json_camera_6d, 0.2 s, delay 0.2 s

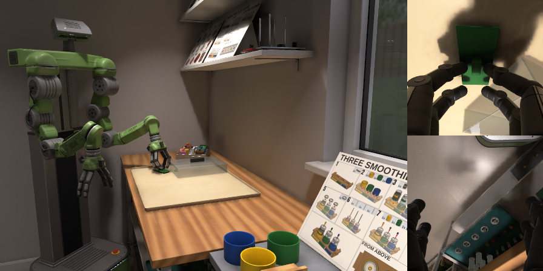R -470 234 1370, 1 99 16, 45 -15 88, 126, tips 18 -74 147, 18 74 147, -18 74 147, -18 -74 147. L -226 174 1735, 26 96 -8, 69 -13 72, 20, tips 18 18 146, 18 -18 146, -18 -18 146, -18 17 146. Base. Camera 480, -1 -99 -16
{"right": {"position": [-0.470, 0.234, 1.370], "rotation": [-0.891, -0.062, 0.451, 0.455, -0.148, 0.878], "gripper": 0.126, "thumb": [0.018, -0.074, 0.147], "index": [0.018, 0.074, 0.147], "middle": [-0.018, 0.074, 0.147], "ring": [-0.018, -0.074, 0.147]}, "left": {"position": [-0.226, 0.174, 1.735], "rotation": [-0.679, 0.240, 0.694, 0.687, -0.126, 0.716], "gripper": 0.020, "thumb": [0.018, 0.018, 0.146], "index": [0.018, -0.018, 0.146], "middle": [-0.018, -0.018, 0.146], "ring": [-0.018, 0.017, 0.146]}, "base": [0.000, 0.000, 0.000]}

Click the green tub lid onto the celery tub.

{"right": {"position": [-0.470, 0.234, 1.370], "rotation": [-0.891, -0.062, 0.451, 0.455, -0.147, 0.878], "gripper": 0.126, "thumb": [0.018, -0.074, 0.147], "index": [0.018, 0.074, 0.147], "middle": [-0.018, 0.074, 0.147], "ring": [-0.018, -0.074, 0.147]}, "left": {"position": [-0.226, 0.174, 1.735], "rotation": [-0.679, 0.240, 0.694, 0.687, -0.126, 0.716], "gripper": 0.010, "thumb": [0.019, 0.012, 0.146], "index": [0.018, -0.012, 0.146], "middle": [-0.018, -0.013, 0.146], "ring": [-0.018, 0.012, 0.146]}, "base": [0.000, 0.000, 0.000]}
